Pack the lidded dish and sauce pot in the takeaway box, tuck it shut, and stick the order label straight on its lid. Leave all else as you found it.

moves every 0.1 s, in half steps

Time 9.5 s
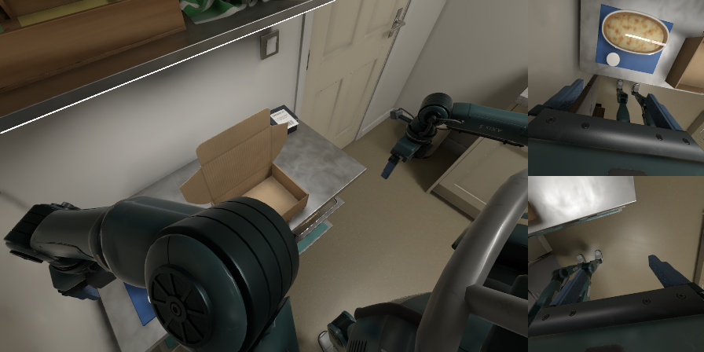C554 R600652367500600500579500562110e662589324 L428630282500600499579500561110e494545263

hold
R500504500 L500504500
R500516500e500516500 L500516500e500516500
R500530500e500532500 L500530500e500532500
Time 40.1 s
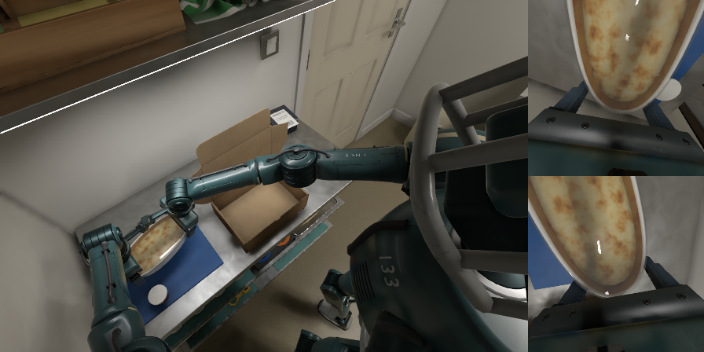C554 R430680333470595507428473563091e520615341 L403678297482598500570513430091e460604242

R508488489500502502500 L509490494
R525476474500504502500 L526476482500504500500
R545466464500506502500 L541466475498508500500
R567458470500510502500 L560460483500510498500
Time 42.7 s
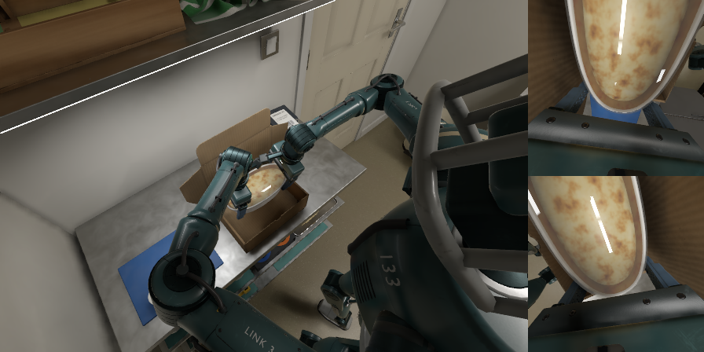C554 R508668371473595514446473580091e586609403 L473666343482598503551512415090e471594269

R483498485500496502500 L494498491 B499497494
R477496481500494502500 L489498484500498500500 B498495491
R470496476500494502500e464498495 L486498479500496498500 B498494488
R465496471500492502500e455498491 L481498472500496498500 B498493486
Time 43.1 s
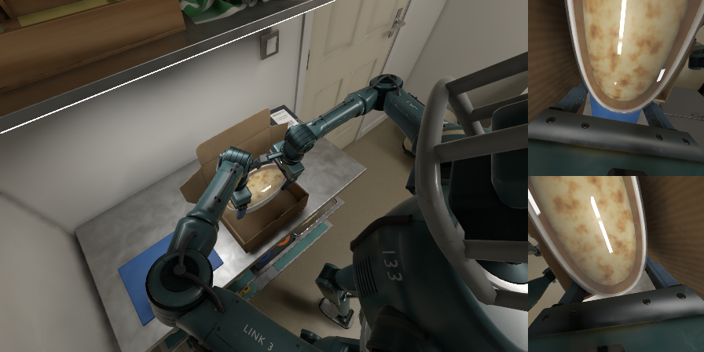C554 R508668371473595514447473580091e586610403 L473666343482598503551512415090e470594269

R458498466500492502500e451500491 L474500467500494498500 B497492483
R454498463500490502500 L471500460500492500500e482488464 B497490481
R451496460500488502500 L469498458500492500500 B497489479
R447496457500488502500 L466498455500492500500 B497489478
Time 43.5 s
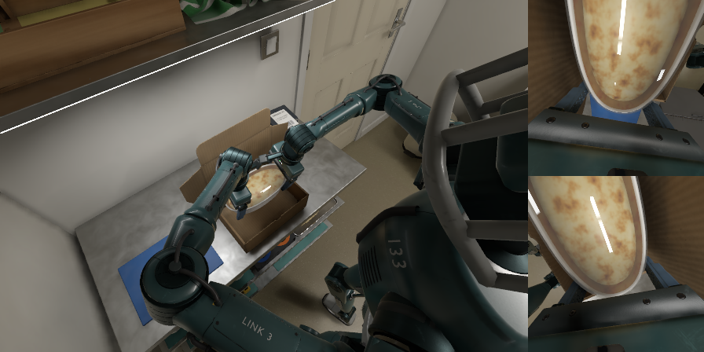C554 R507668371473595514446473580091e586610404 L472666343482598503551512415090e468592270

R445496457500488502500 L464498453500492500500 B496489477
R444496453500488502506 L463498450500492500500 B496489477
R446496453500488502500 L465498451500492498500 B496488477
R445496455500488502500 L462500452500492498500e481490448 B496488477
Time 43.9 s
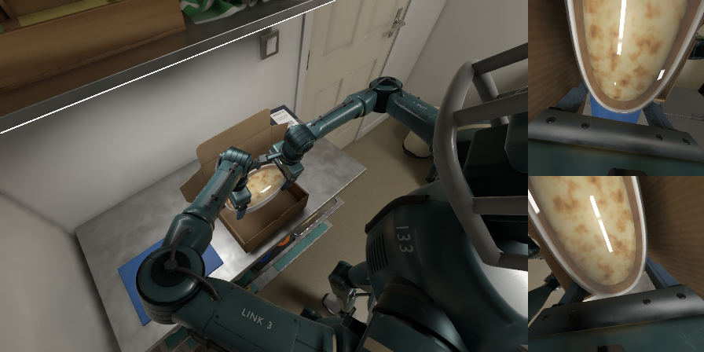C554 R507668370473595514446473580091e586612402 L472666343482598503551512415090e467592270

R445496457500488502500 L464498455500492500500 B496489477
R451496458500490502500 L467498457500492500500 B497490478
R452496461500490502500 L469498458500494500500 B497490480
R456498463500492502500 L473500462500494500500 B497491482
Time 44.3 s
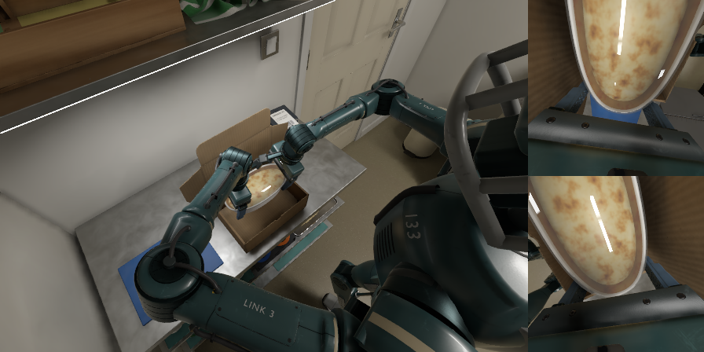C554 R507668371473595514446473580091e587612401 L473666343482598504551512415090e467590271

R463496469499492504500 L477498469500494500500 B497492485
R468496474500494502500 L482498474 B498494487
R472496478500494502500 L485498481500496498500 B499495490
R479498484 L490500488 B499496493
